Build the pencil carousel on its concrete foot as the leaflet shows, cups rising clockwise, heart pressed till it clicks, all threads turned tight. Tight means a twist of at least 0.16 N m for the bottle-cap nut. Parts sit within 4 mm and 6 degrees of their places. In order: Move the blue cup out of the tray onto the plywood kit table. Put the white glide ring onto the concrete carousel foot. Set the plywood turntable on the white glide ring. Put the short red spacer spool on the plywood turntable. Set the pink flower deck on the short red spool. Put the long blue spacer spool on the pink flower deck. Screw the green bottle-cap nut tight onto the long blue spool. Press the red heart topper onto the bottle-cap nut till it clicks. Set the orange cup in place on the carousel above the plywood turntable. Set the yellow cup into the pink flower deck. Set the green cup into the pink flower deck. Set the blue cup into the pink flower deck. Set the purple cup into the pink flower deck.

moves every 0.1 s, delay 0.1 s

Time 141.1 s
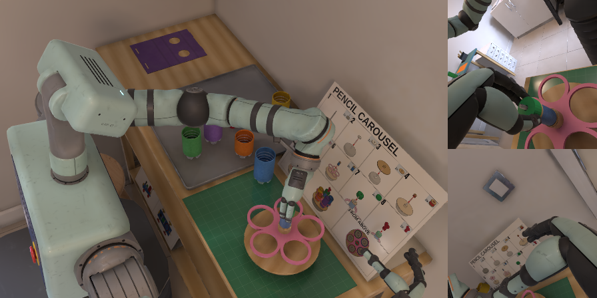C549 R574689353478507597591537518081t513490603i518589604m503590605e502713278 L540736407500600500533500594024t515479604i518442606m504442605e485703457

L499498499500502500500t500501500i499499500m500499500
Lt500501500i499499500m500498500
L499498499501497500500t499502500i499498500m500498500
L498498500501478500500t499502500i500498500m500497500
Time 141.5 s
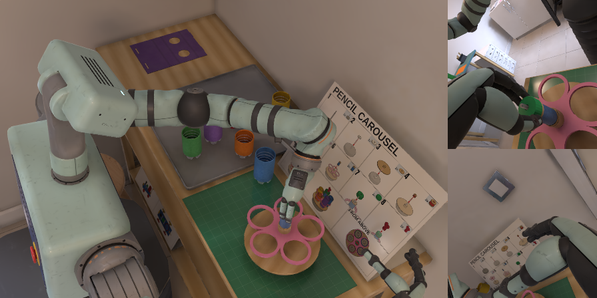C549 R574689352478507597591537518081t513490603i518589604m503590605e502713278 L540736407500600500535500594028t516481605i518441606m504441605e485703456

L498498501500457500500t499505500i500494500m500495500
L497498502499448500500t498504500i500495500
L497498501499446500500t498503500i500497500e487505536
L497499499499447500500t498501500
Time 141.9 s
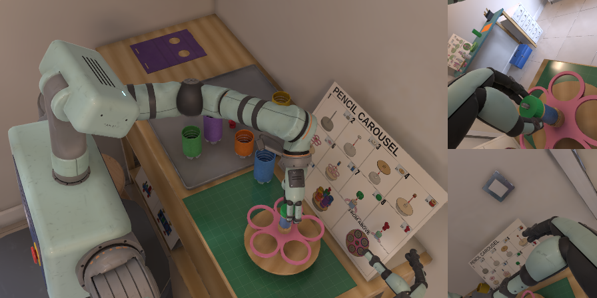C549 R574689353478507597591537518081t513490603i518589604m503590605e502712278 L541736408500600501482499598036t515485605i518436606m504437605e481707472

L498499498499447500500
L499498499499447500500
L499498500499447500500e504477493
L499498501499447500500
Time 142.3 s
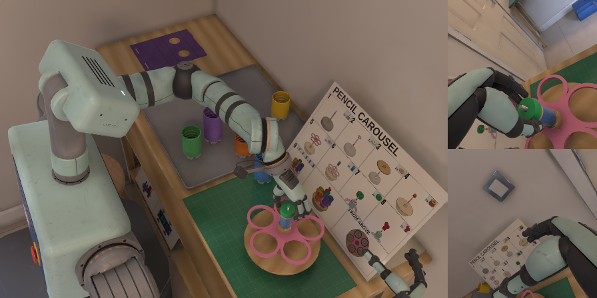C549 R574689352478506597591537518081t513490603i518589604m503590605e502713278 L540736407499600500411499546039t513486605i518435606m504436605e479698479

L499498501500446499500
L499498500501446500500
L499498500501446500500
L499498500501446500500
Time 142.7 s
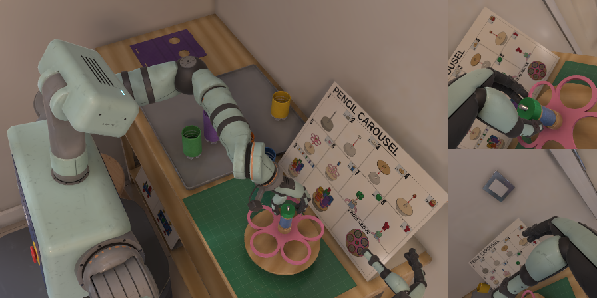C549 R574689353478507597591537518081t513490603i518589604m503590605e502713278 L540736407499600500403499476039t513486605i518435606m504436605e483688469

L498498500500450500500
L498497500500469499500
L498497501501489500500
hold
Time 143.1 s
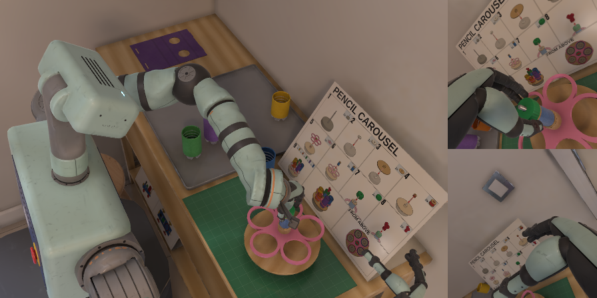C549 R574689352478506597591537518081t513490603i518589604m503590605e502712278 L540736407501600500439500421039t513486605i518435606m504436605e484679450

L498498501500500500500
Lt500497500i500504500m500502501
L498499500500499500500t500494500i500506500m500504501
L498499501500498500500i500506500m500505500
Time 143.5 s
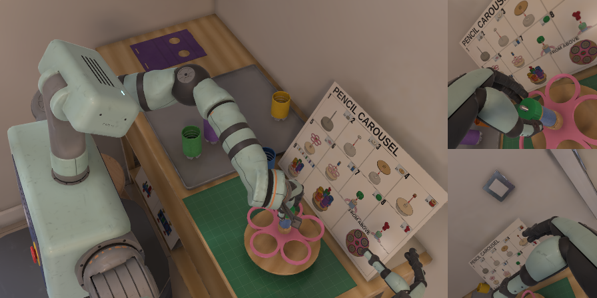C549 R574689353478507597591537518081t513490603i518589604m503590605e502712278 L540736407500600500440500420036t513485605i518437606m504436605e484678449

Lt500495500i500506500m500506500
Lt500495500m500505500
Lt500496499i500504499m500501499
Lt500491498i500506498m500501499
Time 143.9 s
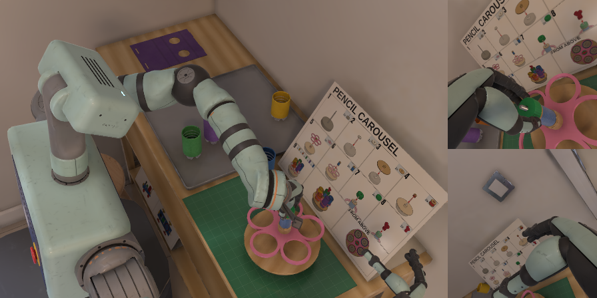C549 R574689352478507597591537518081t513490603i518589604m503590605e502712278 L540736407500600500442500419027t513481605i518442606m504442605e484678449

Lt501486496i500509497m500502498
L498498501500503500500t501486496m500503499
L498498501499522500500t501486496i499509497
L498499501499542500500t501485496i499511497m500505499
L498499502500551500500t501484496i499512497
